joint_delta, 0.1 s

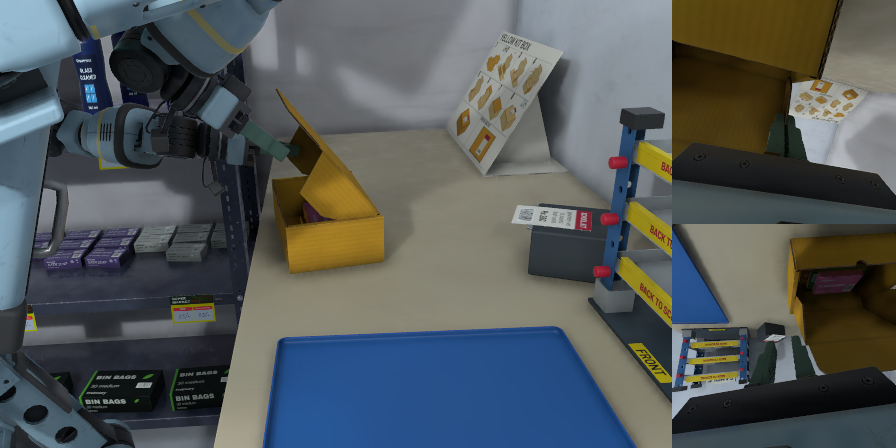R joints 125 4 -113 134 55 -101 136, 378 -35 218, 73 -11 -68, 9 99 -7, 22. L joints 26 47 -41 126 -29 -42 70, 493 202 139, 95 -23 -21, 24 97 0, 2. Torso joints 459. Base. Camera 106 -812 454, 39 83 -40, 90 -44 -5

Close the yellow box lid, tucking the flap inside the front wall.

R548552531525532555380500 L499497499498497499500498 B500500500
